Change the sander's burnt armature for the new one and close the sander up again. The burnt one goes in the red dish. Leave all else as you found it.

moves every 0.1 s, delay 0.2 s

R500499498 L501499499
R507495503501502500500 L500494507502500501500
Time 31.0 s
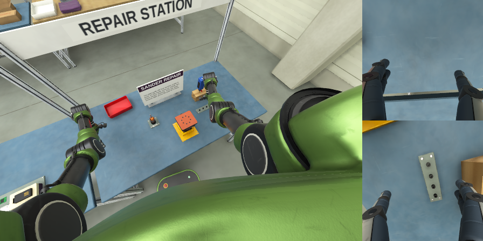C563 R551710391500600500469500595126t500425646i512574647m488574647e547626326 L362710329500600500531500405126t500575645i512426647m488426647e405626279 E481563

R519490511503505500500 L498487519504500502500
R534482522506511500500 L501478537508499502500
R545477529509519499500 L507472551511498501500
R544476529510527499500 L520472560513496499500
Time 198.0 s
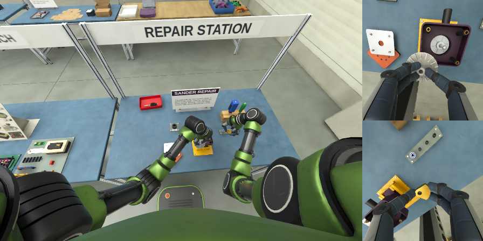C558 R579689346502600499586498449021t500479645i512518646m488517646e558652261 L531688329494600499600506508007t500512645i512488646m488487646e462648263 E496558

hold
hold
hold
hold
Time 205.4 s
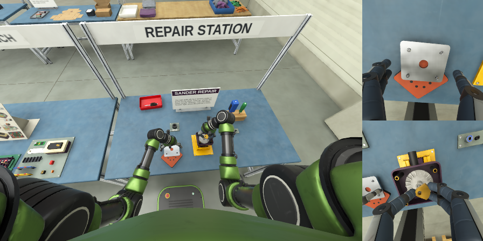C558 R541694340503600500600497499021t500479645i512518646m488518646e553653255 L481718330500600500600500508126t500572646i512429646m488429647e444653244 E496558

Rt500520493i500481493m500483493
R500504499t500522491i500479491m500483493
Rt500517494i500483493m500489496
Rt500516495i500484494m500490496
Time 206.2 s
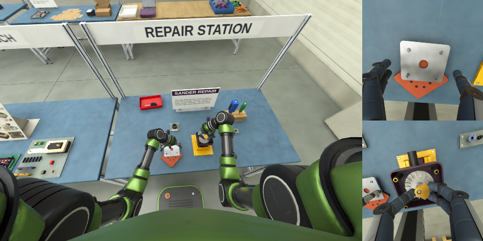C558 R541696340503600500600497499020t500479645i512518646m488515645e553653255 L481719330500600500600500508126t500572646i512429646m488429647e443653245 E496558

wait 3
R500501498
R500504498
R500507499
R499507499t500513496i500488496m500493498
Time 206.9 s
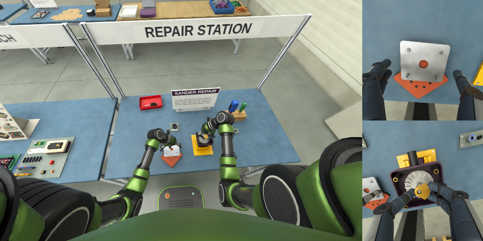C558 R541696340503600500600497499020t500479645i512518646m488515645e553653254 L481719330500600500600500508126t500572646i512429646m488429647e443653245 E496558

R499505499t500504499i500496499m500497499
Rt500499500i500501500m500501500
Rt500498500i500502500m500502500
Rt500497500i500503500m500503500
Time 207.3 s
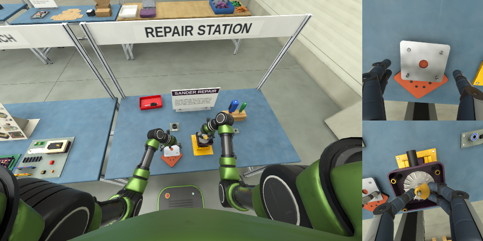C558 R541698340503600500600497499021t500479645i512518647m488516646e553653254 L481719330500600500600500508126t500572646i512429646m488429647e443653245 E496558

Rt500496500i500504500m500504500
Rt500494500i500507500m500508500
Rt500497500i500505500
Rm500505501
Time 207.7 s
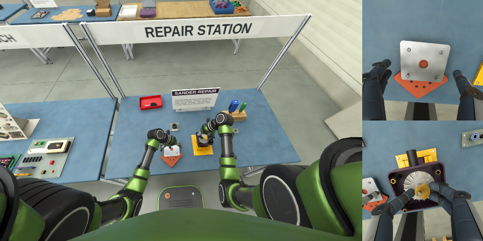C558 R541698340503600500600497499028t500475645i512522647m488519646e553653254 L481719330500600500600500508126t500572646i512429646m488429647e443653245 E496558

R500499499m500503501
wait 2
R500498499
R500491499
R501483500t500503500i500497500m500497500
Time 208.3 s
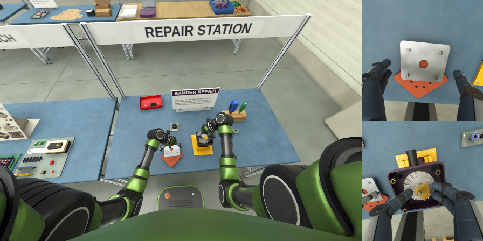C558 R541698340503600500600497499037t500472645i512527647m488527647e553653254 L481719330500600500600500508126t500572646i512429646m488429647e443653245 E496558

R508477504500503500500t500507499i500494499m500495499
R517475510500507499500t500503500i500497500m500497500
R532482520500514499500t500508497i500493498m500493498
R544490528500519499500t500499500i500501500m500501500
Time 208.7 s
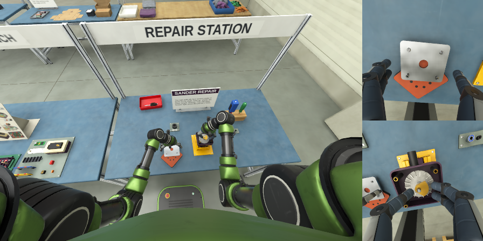C558 R541694340503600500600497498032t500475645i512524647m488524647e553653255 L481719330500600500600500508126t500572646i512429646m488429647e443653245 E496558

R553497533500522499500t500498501
R555500534500523499500m500503501
R553506533500522498500
R549512530500518498500
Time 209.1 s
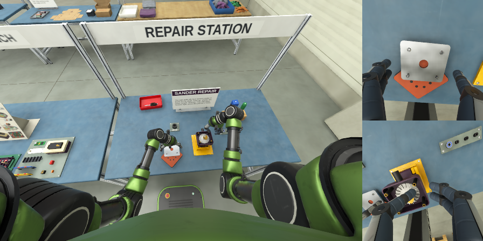C558 R555689349503600499598497479028t500477645i512522646m488522646e555652263 L481719330500600500600500508126t500572646i512429646m488429647e444653245 E496558

R542522525500505498500
R536530521501491499500
R530539518501480499500
R525544516501477500500
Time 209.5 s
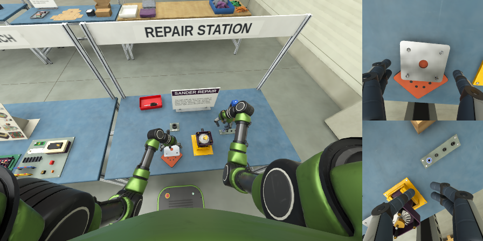C558 R572693359504600497591495459031t500476646i512523646m488524646e560649272 L481719330500600500600500508126t500572646i512429646m488429647e443653244 E496558

R519544512500481500500
R513540507500487500500
R507535503501493499500
R502529500
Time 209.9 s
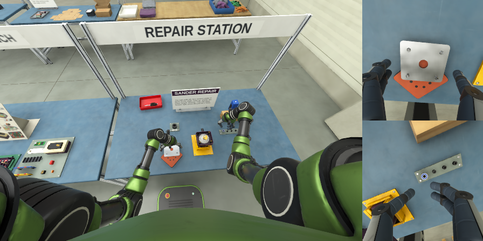C558 R582710366505600499598495483031t500476646i512523646m488524647e567644284 L481719329500600500600500508126t500572646i512429646m488429647e443653244 E496558

R500519499
R499509499
hold
hold
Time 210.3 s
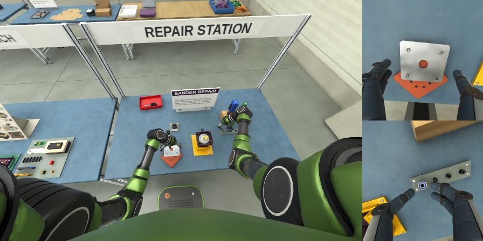C558 R583719366505600499599495488031t500476646i512523646m488524647e567643285 L481719329500600500600500508126t500572646i512429646m488429647e443653244 E496558

hold
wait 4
R499506499
R499512500499501501500
R499515500
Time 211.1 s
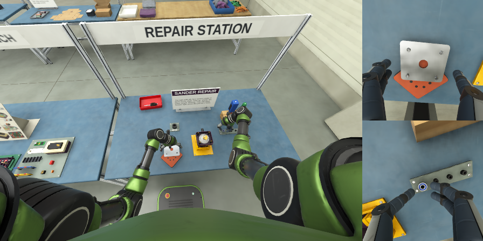C558 R583720367506600500599494487031t500476646i512523646m488524647e567643286 L481719330500600500600500508126t500572646i512429646m488429647e443653244 E496558

R499512500
hold
R499503499
hold
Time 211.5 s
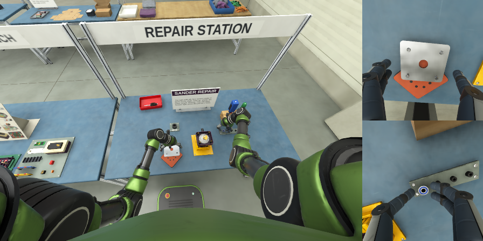C558 R583724367505600499599495487031t500476646i512523646m488524647e568642288 L481719329500600500600500508126t500572646i512429646m488429647e443653244 E496558

Rt500504500i500496500m500496500
Rt500505500m500495500
Rt500505500i500496500m500495500
Rt500505500i500496500m500495500
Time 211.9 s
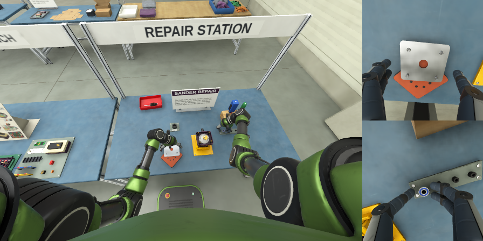C558 R583725367505600499599495487029t500476646i512523646m488523647e568642288 L481719329500600500600500508126t500572646i512429646m488429647e443653244 E496558

Rt500505500i500496500m500495500
Rt500505500i500496500m500495500
Rt500505500i500495500m500495500
Rt500501500i500499500m500499500
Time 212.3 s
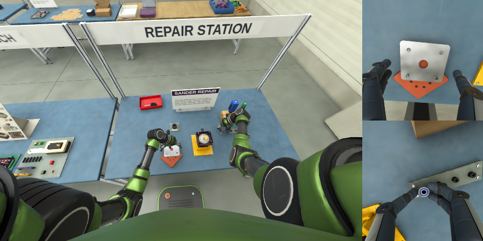C558 R583725367505600499599495487016t500483646i512517646m488516647e568642288 L481719329500600500600500508126t500572646i512429646m488429647e443653244 E496558

Rt500510495i500493497m500492497
Rt500520490i500486494m500485494
Rt500525486i500480491m500480491
hold
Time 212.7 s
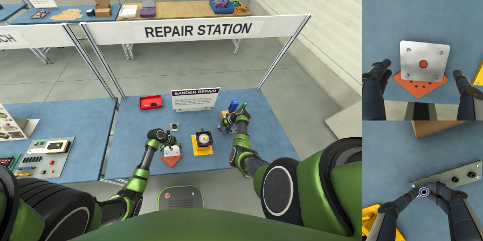C558 R583725367505600499599495487013t500485646i512516647m488515647e568642288 L481719329500600500600500508126t500572646i512429646m488429647e443653244 E496558

R500497499t500522489i500479491m500481491
R500492499
R500484499501501500500i500478490
R499471498500505500500
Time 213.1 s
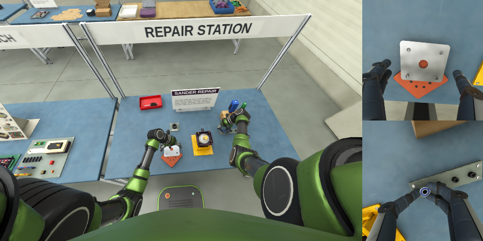C558 R583725367505600499599495487009t500488644i512516646m488513646e568642288 L481719329500600500600500508126t500572646i512429646m488429647e443653244 E496558

R499457499500509499500
R499445499500513499500
R498439498500514500500
R493438492500515500500
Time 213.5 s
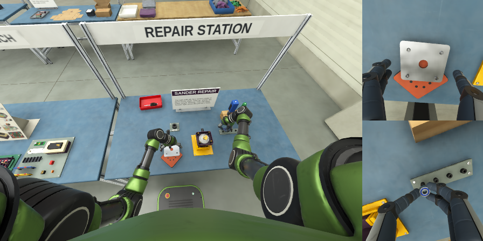C558 R583714367505600499598495480009t500488644i512516646m488513646e567644283 L481719329500600500600500508126t500572646i512429646m488429647e443653244 E496558

R486442484500514500500
R475455472500506500500
R465470461499497500500
R458484454499491500500
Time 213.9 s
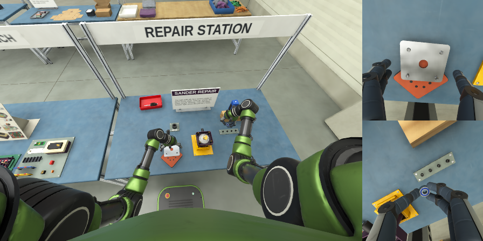C558 R582696365505600498594495466009t500488644i512516646m488513646e565646279 L481719329500600500600500508126t500572646i512429646m488429647e443653244 E496558

R455493451499489500500
R455498451500489501500
R456500452500490501500
R461502460500492501500
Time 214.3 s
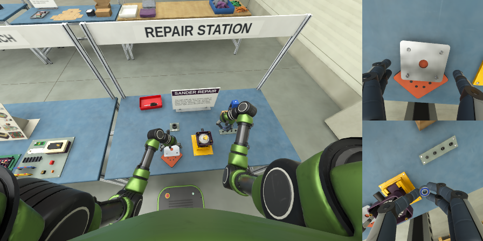C558 R569688351505600499596494471009t500488644i512516646m488513646e558651266 L481719330500600500600500508126t500572646i512429646m488429647e443653244 E496558

R465503469499495500500
R470505479
R474505485t500521490
R483504491
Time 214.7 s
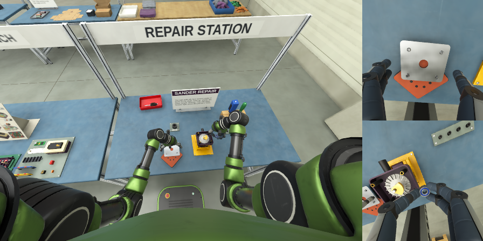C558 R555689338505600499598495481009t500488644i512516646m488513646e554653252 L481719330500600500600500508126t500572646i512429646m488429647e443653245 E496558

hold
hold
hold
hold
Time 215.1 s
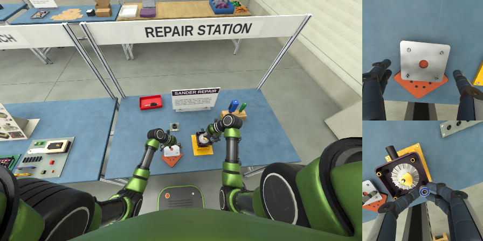C558 R548690334505600499598494481009t500488644i512516646m488513646e553653248 L481719330500600500600500508126t500572646i512429646m488429647e443653245 E496558

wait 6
R499500499
Rt500521490i500477489
hold
hold
R491500505 L501508500i500501500
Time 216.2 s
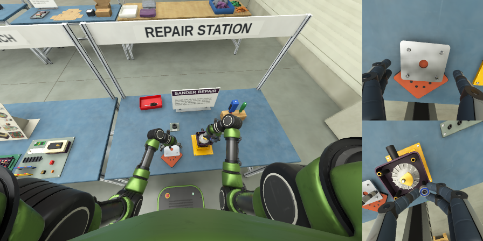C558 R548691334505600498598495481009t500487644i512516646m488513646e553653248 L481719330500600500600500508126t500572646i512429646m488429647e443653245 E496558

R483501510501500499500 L502516501m500501500
R475502515 L502520501500500499500
R474503516 L501517501i500499500
R480504512501500499500 L500514500i500499500
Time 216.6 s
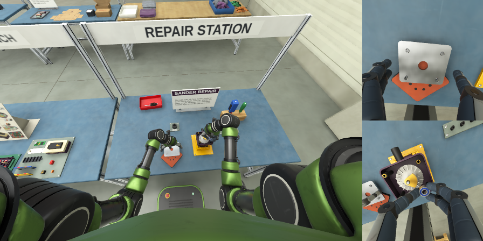C558 R545691336506600499598494481009t500487644i512516646m488512646e553653249 L481722330500600500600500508126t500572646i512430647m488429647e443653245 E496558

R487505507 L500511499t500496500i500505500m500503500
R494506502 L500507499t500488500i500512500m500511500
R498506500 Li500511500m500511500
R500505499 Lt500499500i500501500m500501500
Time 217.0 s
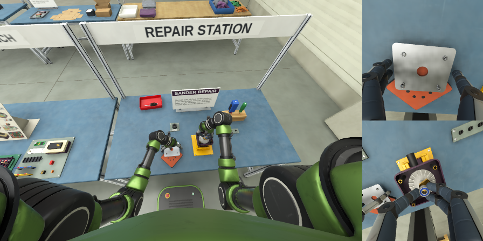C558 R538693340507600499598493481009t500487644i512516646m488512646e553653252 L482727330501600500600499508120t500570646i512433647m488432647e444653246 E496558

Rt500516493i500483493m500486494 Lt500489503i500508502m500506502
Rt500506498i500494498m500495498 Lt500477504i500517503m500516503
Rt500499500i500501500m500501500 Lt500471503i500523503m500521503
Rt500498500i500502500m500502500 Lm500521503
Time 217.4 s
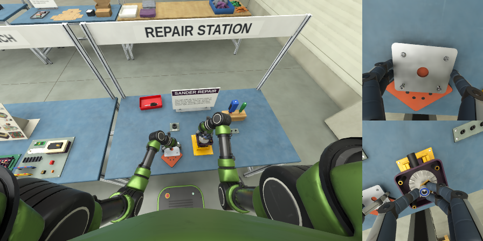C558 R538694341507600500598493481012t500486645i512517646m488514646e553653253 L482727331501600500600499508109t500563647i512437647m488437648e444653247 E496558

Rt500497500i500503500m500503500 Lt500470501i500525502m500523502
Rt500496500i500503500m500504500
Rt500492500i500507500m500509500
hold
Ri500502500
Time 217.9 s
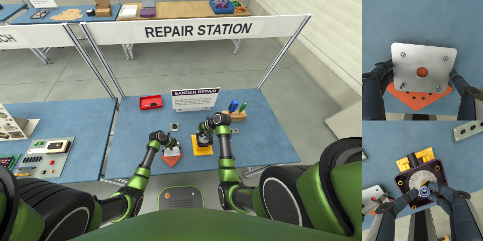C558 R538694341507600500598493481019t500482645i512520646m488517646e553653252 L482727330501600500600499508108t500562646i512437647m488437648e444653247 E496558

Rt500498501m500502501
Rt500499501
L500497499
R500498499 L500493499
R500492499 L500484499
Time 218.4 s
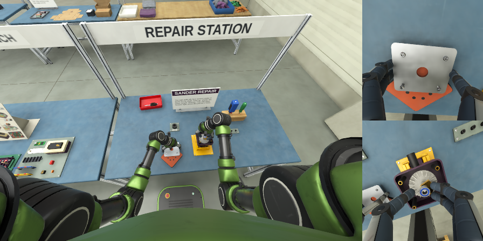C558 R538694340507600500598493481031t500476646i512523646m488524647e553653252 L482727330501600500600499508108t500562646i512437647m488437648e444653247 E496558

R500486499501500501500 L500476499
R499485498503503504500 L500471499
R499487498505506509500 L500471499
R499491497507510515500 L500479499
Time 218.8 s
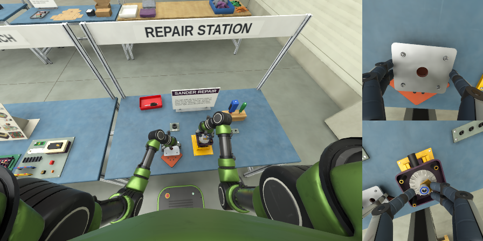C558 R538691340505600501598495481031t500476646i512523646m488524647e553653252 L482721330501600500600499508108t500562646i512437647m488437648e444653245 E496558

R499492496509513519500
R499493496511515521500
R499494496512515522500
R499494496512515522500
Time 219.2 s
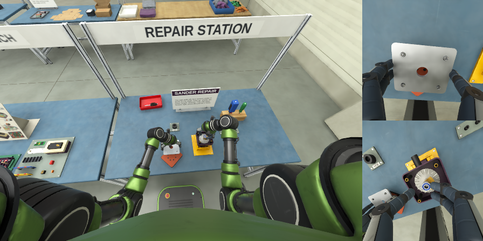C558 R537688340489599509594513470031t500476646i512523646m488524647e553653247 L482716330501600500600499508108t500562646i512437647m488437648e444653245 E496558

R498495496512515522500
R498494496511515522500
R498495496511515522500
R498495495511515522500
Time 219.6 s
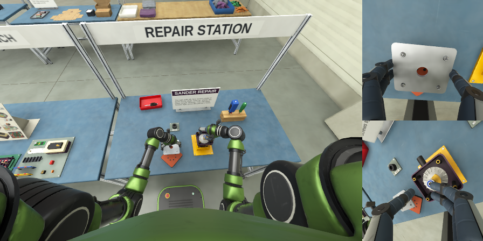C558 R536686340467591526581541458030t500476646i512523646m488524647e550652235 L482716330501600500600499508108t500562646i512437647m488437648e443653245 E496558

R497496495511515522500
R498496496510514519500
R499496497509511515500
R499497498505507509500
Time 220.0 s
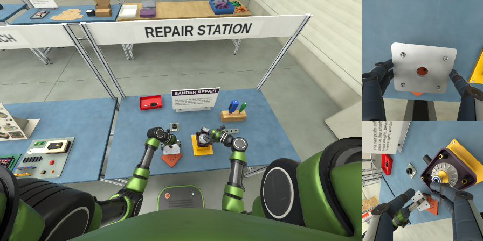C558 R535684339452575545558566452030t500476646i512523646m488524647e545650225 L482716330501600500600499508108t500562646i512437647m488437648e444653245 E496558

hold
hold
hold
R500500498
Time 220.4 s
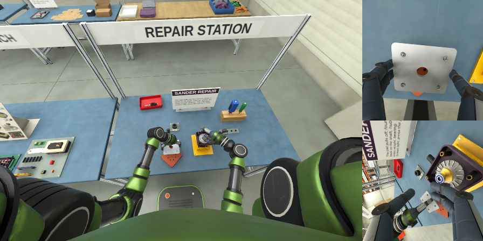C558 R535683339448567553547574452030t500476646i512523646m488524647e543649221 L482716331501600500600499508108t500562646i512437647m488437648e444653246 E496558

hold
hold
hold
hold
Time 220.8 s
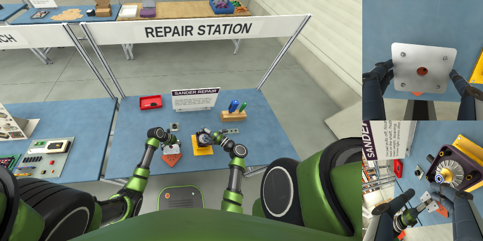C558 R535683339448567553547574452030t500476646i512523646m488524647e543649220 L482716331501600500600499508108t500562646i512437647m488437648e444653245 E496558

hold
hold
L500499499
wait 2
R502504508501500501500 L502489500
R504508515 L504478500
R504511516 L506465501
R503511510 L507460501
R501512503499500498500 L508456502
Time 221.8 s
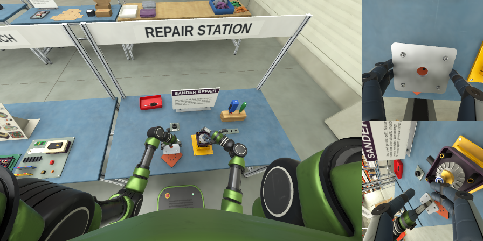C558 R535685341448567553547575453030t500476646i512523646m488524647e544649223 L482713331501600500600499508108t500562646i512437647m488437648e444653246 E496558

R500511500498500497500 L510456501
R498513500496500495500i500502501m500502500 L514458503
R497514501494500495500 L519463505
R497516501493500494500i500507502m500507502 L525471508
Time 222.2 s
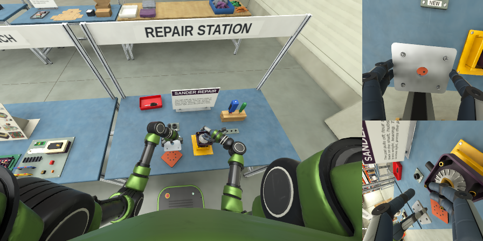C558 R536688344448568553548574452027t500476646i512521646m488520646e545650226 L485699332501600500600499508108t500562646i512437647m488437648e444653247 E496558

R497516502494500494500i500509503m500509503 L530479510
R498514501496500496500i500511503m500511503 L534486511500500500500
R498511501i500514504m500514504 L535491511
R499504501501500502500i500517504m500517504 L533494511
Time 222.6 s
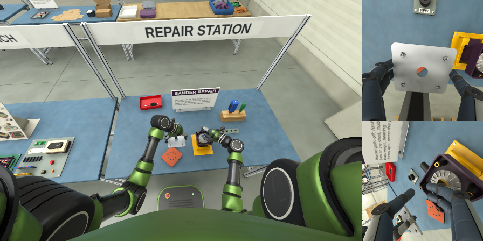C558 R536691345453574548553567447022t500476646i512515644m488515644e546651227 L493689334501600500600499508108t500562646i512437647m488437648e447652254 E496558

R499498500503500505500i500519505m500519505 L528496510
R500495499i500520505m500521505 L518497507
R500496497i500519504m500519504 L509498503501500500500
R500497495i500517503m500517503
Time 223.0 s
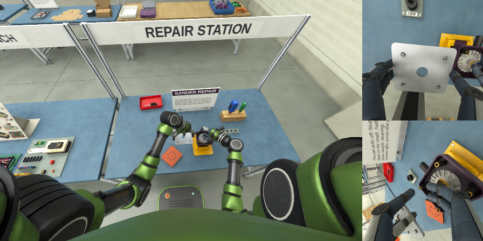C558 R536690345453574548552567447026t500476646i512519646m488519645e546650227 L505686338501600500600499508108t500562646i512437647m488437648e452650261 E496558

R500496493501500501500i500515502m500515502
R502489492504500503500
R505483492505500505500t500496500i500515500m500514500
R511483495500504502500t500487500i500520498m500519498
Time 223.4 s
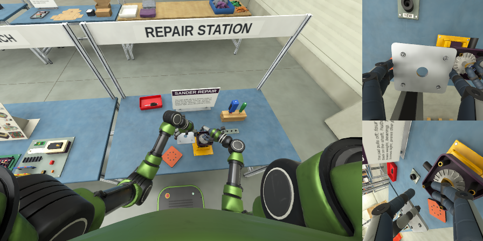C558 R536688344452573549551569448035t500476646i512528648m488529648e545650225 L506686338501600501600499508108t500562646i512437647m488437648e452650260 E496558

R518487499492508497500t500486500i500508498m500507498
R524493502485512491500i500499499m500499499
R529497504481514488500i500493500m500494500
R531498505480515487500i500494500m500495500
